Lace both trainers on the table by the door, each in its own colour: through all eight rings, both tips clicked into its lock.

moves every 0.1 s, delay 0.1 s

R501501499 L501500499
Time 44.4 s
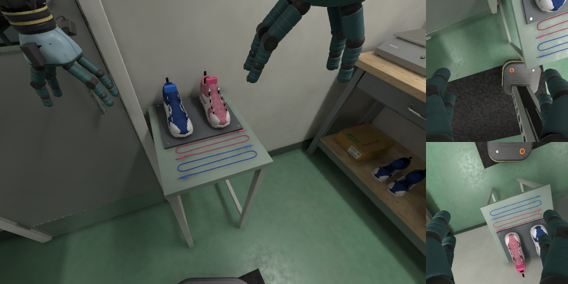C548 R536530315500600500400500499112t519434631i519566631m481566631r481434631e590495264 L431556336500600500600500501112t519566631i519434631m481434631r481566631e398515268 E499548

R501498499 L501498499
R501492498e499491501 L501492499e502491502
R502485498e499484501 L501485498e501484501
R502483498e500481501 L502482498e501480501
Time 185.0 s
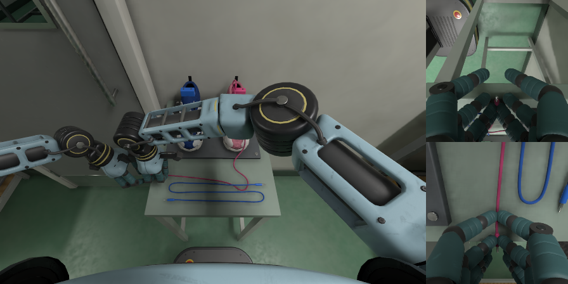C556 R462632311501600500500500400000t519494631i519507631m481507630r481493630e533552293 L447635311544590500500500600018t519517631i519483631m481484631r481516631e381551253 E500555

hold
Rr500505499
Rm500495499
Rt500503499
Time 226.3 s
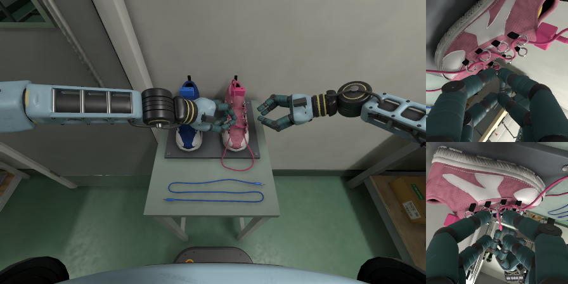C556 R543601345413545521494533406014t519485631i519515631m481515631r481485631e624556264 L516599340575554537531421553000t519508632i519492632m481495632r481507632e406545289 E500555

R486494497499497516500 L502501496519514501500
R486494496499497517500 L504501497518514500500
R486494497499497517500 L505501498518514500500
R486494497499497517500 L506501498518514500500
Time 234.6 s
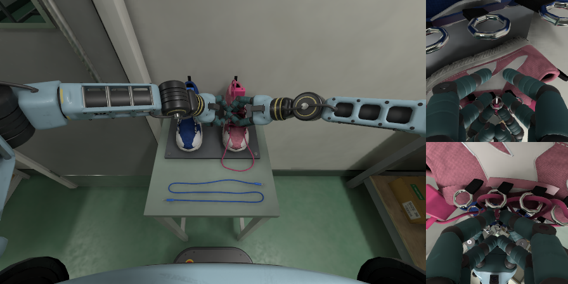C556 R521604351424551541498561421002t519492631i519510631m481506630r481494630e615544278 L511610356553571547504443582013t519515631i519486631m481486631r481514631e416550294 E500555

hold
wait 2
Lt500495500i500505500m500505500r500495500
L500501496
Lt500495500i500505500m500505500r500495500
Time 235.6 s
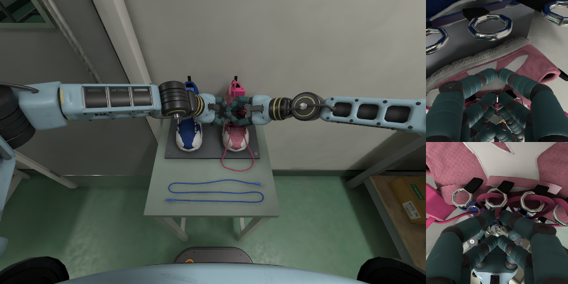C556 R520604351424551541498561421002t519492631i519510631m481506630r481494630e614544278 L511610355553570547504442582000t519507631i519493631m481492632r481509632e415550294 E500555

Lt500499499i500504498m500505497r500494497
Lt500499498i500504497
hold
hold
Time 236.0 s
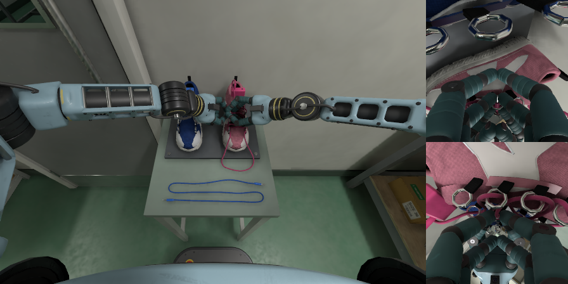C556 R520604351424551541498561421002t519492631i519510631m481506630r481494630e614544278 L511610355553570547504442582000t519507631i519494631m481493631r481508631e415550294 E500555

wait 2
Lt500499500i500502499m500504498r500496498
Lt500502500i500498500m500500499r500500499
Lt500506501i500494501m500495500r500504500
Lt500507501i500493501m500494500r500505500
Lm500494500r500505500
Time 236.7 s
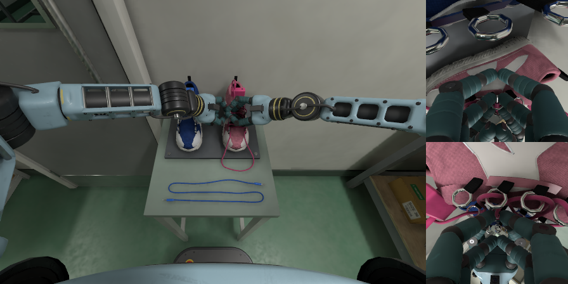C556 R520604351424551541498561421002t519492631i519510631m481506630r481494630e614544278 L511610355553570547504442582004t519510631i519491631m481490631r481510631e415550294 E500555

Lt500502500m500497500r500503500
hold
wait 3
L499501498500501501500t500495500i500505500m500505500r500495500
L499502499
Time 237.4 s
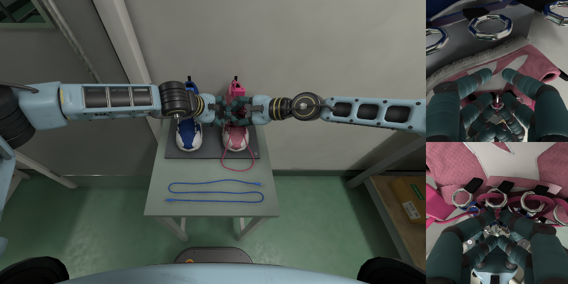C556 R520604351424551541498561421002t519492631i519510631m481506630r481494630e614544278 L511610355553570547504442582011t519514631i519486631m481486631r481514631e415550294 E500555

Lt500495500i500505500m500505500r500495500
Lt500495500i500506500m500505500r500495500
L500501497t500495500i500505500m500505500r500495500
Lt500499499i500502499m500502499r500498499
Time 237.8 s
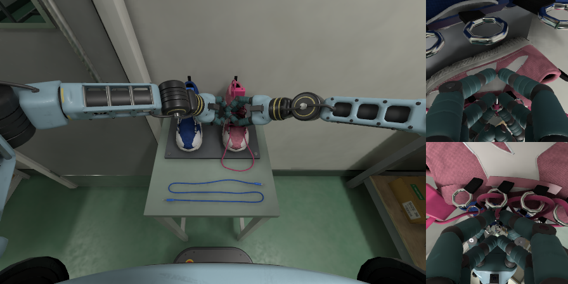C556 R520604351424551541498561421002t519492631i519510631m481506630r481494630e614544278 L511610356553571547505442582000t519507631i519492631m481491631r481509631e416550294 E500555

Lt500498498i500504497m500505497r500495497
hold
Li500504498
Rt500507497 Lm500504498
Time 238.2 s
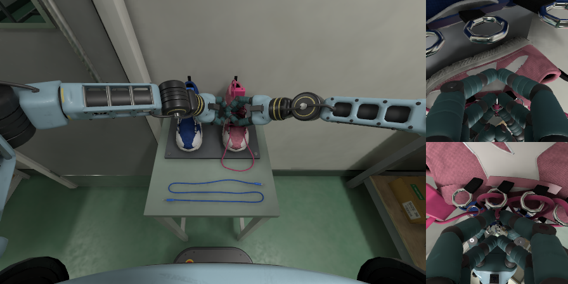C556 R520604351424551541498561421002t519492631i519510631m481506630r481494630e614544278 L511610356553571547505442582000t519507630i519493630m481492631r481508631e416550294 E500555

Rt500504498i500492497m500496498r500504498
Rt500498499i500500498m500503500r500496500
Rt500494500i500504500m500508501r500491501
Rt500494500i500505500m500508501
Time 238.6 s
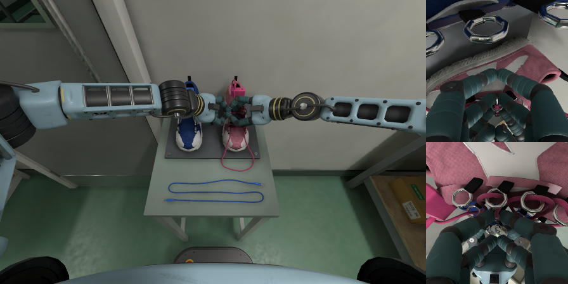C556 R520604351424551541498561421006t519489631i519511631m481509630r481491630e614544278 L511610356553571547505442582000t519507630i519493630m481492631r481508631e416550294 E500555

Rt500495500i500505500
Rt500498500i500503500
Ri500501500
Rr500499500
hold
R499499497
R498497496
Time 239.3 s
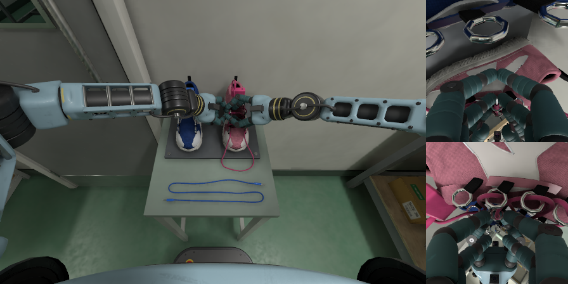C556 R520604351424551541498561421014t519485631i519515631m481515631r481485631e614544278 L511610356553571547505442582000t519507630i519493630m481492631r481508631e416550294 E500555

R498495494 L499501497
R497492491500500500500 L497501498
R497490490499500499500 L493502498
R496489491495501497500 L489503499501500501500
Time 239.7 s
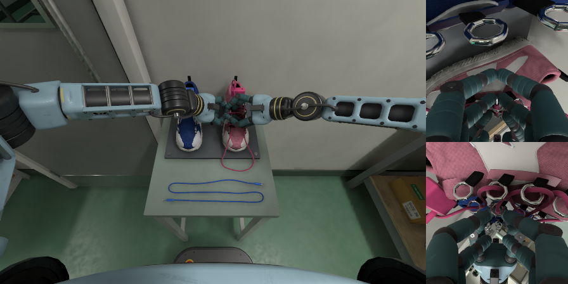C556 R520601349424551541498561421014t519485631i519515631m481515631r481485631e615542277 L510610356553571547505443582000t519507630i519493630m481492631r481508631e415550294 E500555

R497489494491502495500 L486502499501500502500
R497491497487502494500 L485497498503498507500
R499493500485503493500 L486490496506496513500
R499495501485503492500 L488485495509494518500
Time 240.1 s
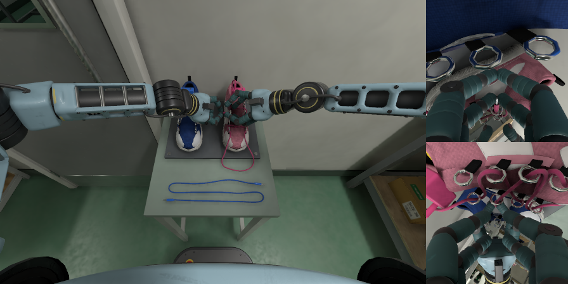C556 R520598348429561535499550413014t519485631i519515631m481515631r481485631e612533279 L506609356547573550508440580000t519507630i519493630m481492631r481508631e413548293 E500555

R500496502485503492500 L491482494510493520500e518481508
R500497502485503492500 L492480493510493520500e522479509
R500497502485503492500 L494480492510494520500
R500497503485503493500 L496479492510495520500
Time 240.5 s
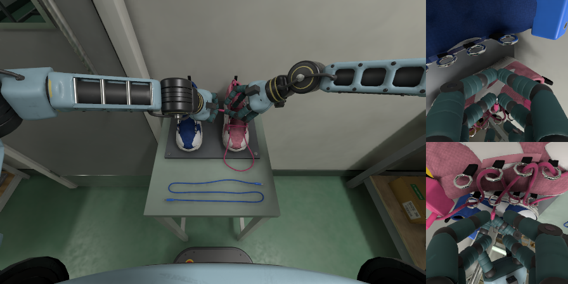C556 R520597349436573525500533405014t519485631i519515631m481515631r481485631e606528282 L502602355525574562517434573000t519507630i519493630m481492631r481508631e418541295 E500555

R500497503485503493500 L497480492511495521500
R500498503485503493500 L499479491511495521500
R500498502485503493500 L501480491511496520500
R500498502487502493500 L501482492509497518500
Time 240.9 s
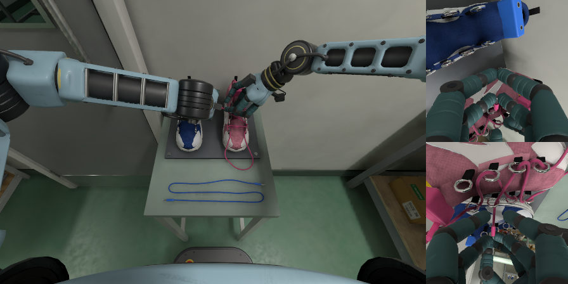C556 R520597351443581513498514401014t519485631i519515631m481515631r481485631e600526286 L501595353504569572530430565000t519507630i519493630m481492631r481508631e427534297 E500555

R499498501489502494500 L501485493507497514500
R496499500 L500491495505498509500
R493501499
R492503498
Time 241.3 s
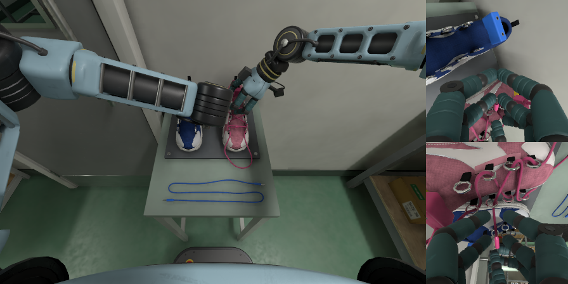C556 R519596352447585505497505400014t519485631i519515631m481515631r481485631e595525289 L501591352493564577537430561000t519507630i519493630m481492631r481508631e432531297 E500555

R491503498
R492503498
R494502498
R496502498
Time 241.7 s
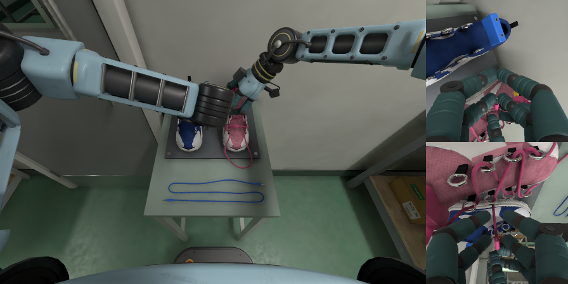C556 R516597352447585505497505400014t519485631i519515631m481515631r481485631e593525290 L501591352493564577537430561000t519507630i519493630m481492631r481508631e433531297 E500555

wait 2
R500500498
hold
Rt500504500i500495500m500495500r500505500
R500501499502497500500
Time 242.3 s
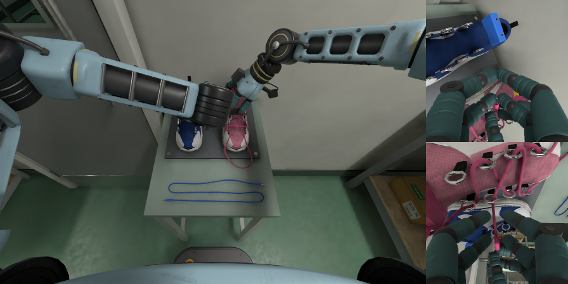C556 R516597352447585505497505400013t519485631i519515631m481514631r481485631e593526290 L501591352493564577537430561000t519507630i519493630m481492631r481508631e433531297 E500555

R500502499503495500500t500505500i500495500m500495500r500505500
Rt500505500i500495500m500495500r500505500
Rt500505500i500495500m500495500r500505500
R500501498501499499500t500505500i500495500m500499500r500501500
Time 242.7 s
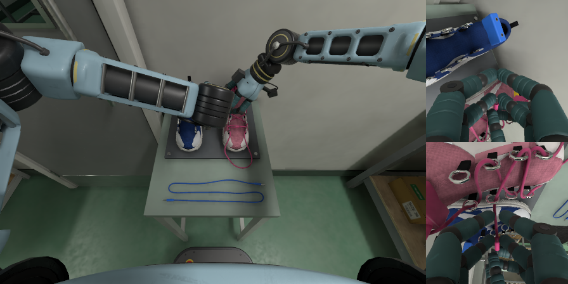C556 R516598352447585505502507400001t519492631i519509631m481510632r481490632e593526290 L501591352493564577537430561000t519507630i519493630m481492631r481508631e433531297 E500555

Rt500501500i500499500m500497499r500503499
Rt500502498i500495497m500492496r500508496
R500500498500500500500t500504497i500491495m500488495r500512495
hold
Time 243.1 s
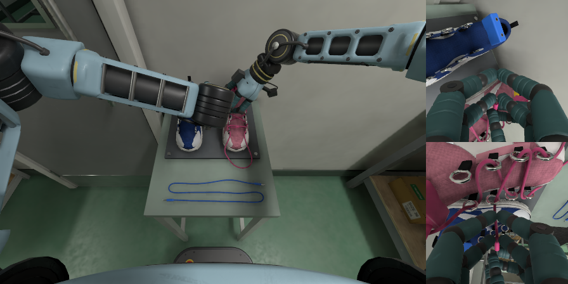C556 R516598352447585505502508400000t519493630i519506630m481509631r481491631e593526290 L501591352493564577537430561000t519507630i519493630m481492631r481508631e433531297 E500555

Ri500493497m500490496r500510496
Rt500505498i500492496m500489495r500511495
Rt500502499i500496498m500493496r500507496
Rt500496501i500504500m500500499r500500499
Rt500492501i500509501m500506500r500495500
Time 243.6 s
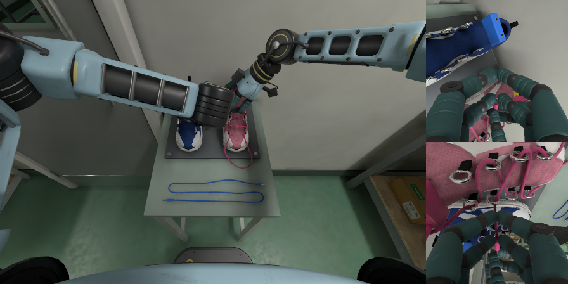C556 R516598352447585505502507400000t519493630i519506630m481509631r481490631e593526290 L501591352493564577537430561000t519507630i519493630m481492631r481508631e433531297 E500555

Rt500492501i500509501m500506500r500494500
Rm500506500r500494500
Rm500503500r500497500
Rm500501500r500499500
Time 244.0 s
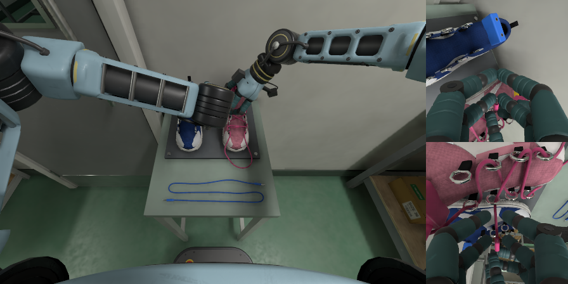C556 R516598352447585505502507400014t519485631i519515631m481515631r481484631e593526290 L501591352493564577537430561000t519507630i519493630m481492631r481508631e433531297 E500555

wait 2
R500501498t500505500i500495500m500495500r500505500
R499502498
Rt500505500i500495500m500495500r500505500
Rt500505500i500495500m500495500r500505500
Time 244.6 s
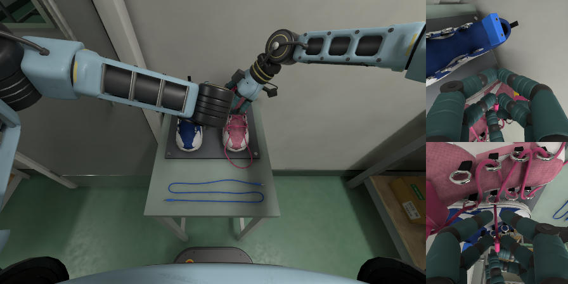C556 R516598352447585505502507400005t519489631i519511631m481511631r481489631e592527290 L501591352493564577537430561000t519507630i519493630m481492631r481508631e433531297 E500555

Rt500505500i500495500m500495500r500505500
Rt500505500i500495500m500499500r500501500
Rt500501499i500498499m500496498r500504498
Rt500503498i500494497m500491496r500509496
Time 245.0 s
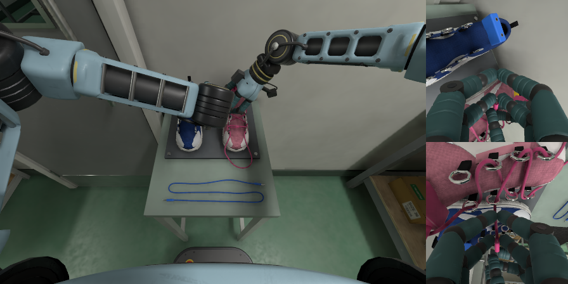C556 R516598352447585505502507400000t519493631i519507632m481510632r481490632e592527290 L501591352493564577537430561000t519507630i519493630m481492631r481508631e433531297 E500555

Rt500502498i500495497m500493497r500507497
Rt500506498i500492496m500489496r500511496
Ri500491496m500488495r500512495
Lt500501500i500501499m500502499r500498499
